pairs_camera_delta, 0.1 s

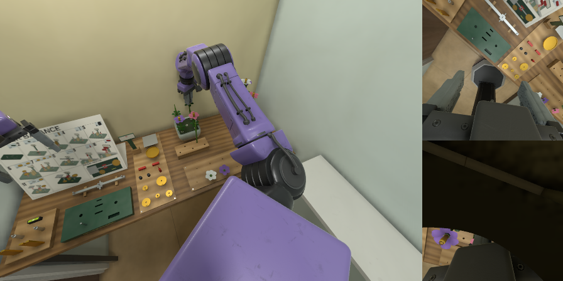R -124 -216 835, -7 57 82, 60 -64 49, 13. L -443 49 374, 0 61 79, 57 -65 50, 94. Base. Head -55 52. Camera 730, 0 -61 -79

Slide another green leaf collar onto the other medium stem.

R: position x=+1 y=+7 z=+9 grip=-5 | L: position x=+0 y=+0 z=+0 | base forward=+0 left=+0 turn_left=+0.0 | head pan=+0.1 tilt=+0.0
